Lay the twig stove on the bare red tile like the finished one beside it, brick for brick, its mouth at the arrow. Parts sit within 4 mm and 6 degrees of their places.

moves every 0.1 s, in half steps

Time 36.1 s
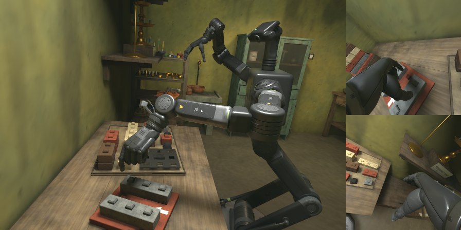C518 R541518595500600500403500523096t515488623i521606624m504606625r487607622l472604602e593511651 L479595417492599507572501569046t515495625i515412626m506457574r490460564l479461559e577547405

L494480595500540498500r500500502
L496484594500540498500
L496486596498540500500e479498509
L498486596498540500500e479504511
L500486597498540500500e476504513
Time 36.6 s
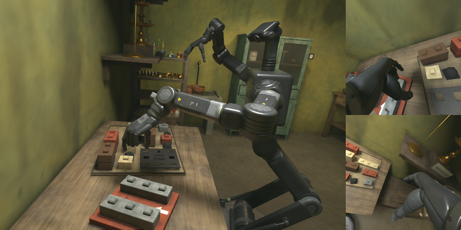C518 R541518595500600500403500523096t515488623i521606624m504606625r487607622l472604602e592511651 L478592441496600508592500540046t515495625i515412626m506457574r490460566l479461559e572548407

L502490595500538500500e476510515
L504492596500538500500e474510516
L506494596498540500500
L505494594498540500500
L507494594498540500500
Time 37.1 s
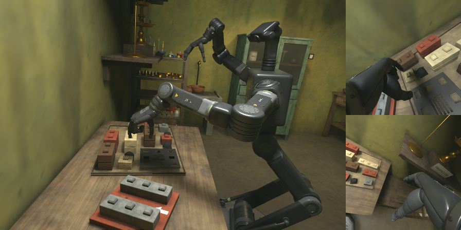C518 R541518595500600500403500523096t515488623i521606624m504606625r487607622l472604602e592511651 L479591465499600508600500506046t515495625i515412626m506457574r490460566l479461559e565551412

L508494594498538500500
L510496595498538500500
L511498593500540500500
L513500593500540502500
L515500594500540502500e465506535
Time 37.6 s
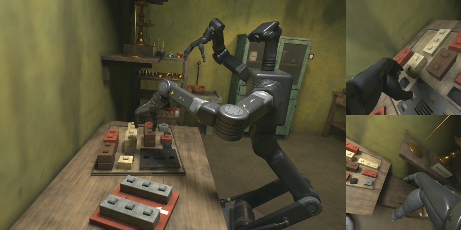C518 R541518595500600500403500523096t515488623i521606624m504606625r487607622l472604602e592511651 L481591488501600506596500472046t515495625i515412626m506457574r490460566l479461559e557554419

L517500594498538501500
L517500592498538500500
L519504593498540500500
L519504593500540502500
L521506593500538502500
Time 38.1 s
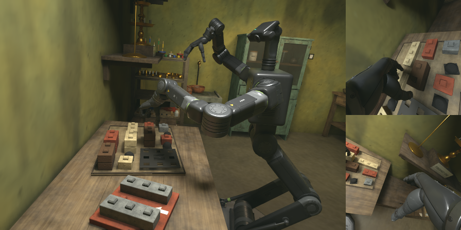C518 R541518595500600500403500523096t515488623i521606624m504606625r487607622l472604602e593511651 L485592512502600503581500441046t515495625i515412626m506457574r490460566l479461559e547557430

L523506592500538502500
L524506590500540502500
L526508590500540502500e468506556
L528510591500538502500e470504559
L527512593500538502500
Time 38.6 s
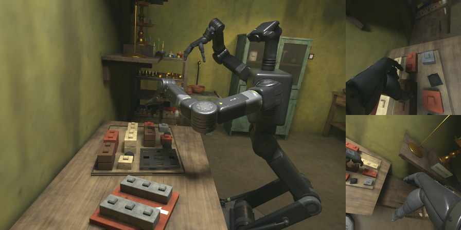C518 R541518595500600500403500523096t515488623i521606624m504606625r487607622l472604602e593511651 L491595535502600501556500417046t515495625i515412626m506457574r490460566l479461559e539559444

L528514591500538502500
L530516589500540502500
L533520588500538502500
L533524586500538502500
L530526575500532502500
